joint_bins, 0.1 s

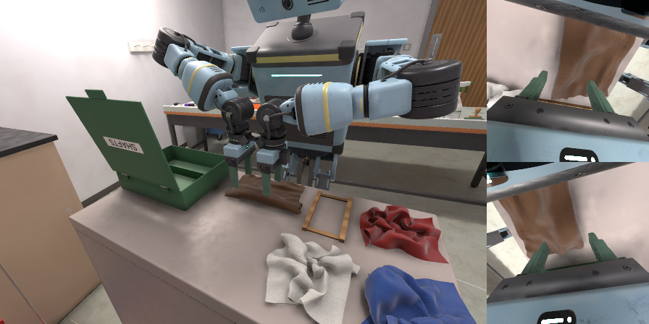R joints 136 19 -126 113 98 -57 -5, 420 -81 71, 0 0 -100, 100 0 0, 76. L joints 115 17 -102 106 86 -79 -1, 419 21 70, 0 0 -100, -100 1 0, 76. Torso joints 417. Base. Camera 946 226 420, -78 -44 -44, -47 88 -5

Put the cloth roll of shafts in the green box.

125 127 126 126 125 130 128 174 125 127 126 126 125 130 128 174 128 128 128 128
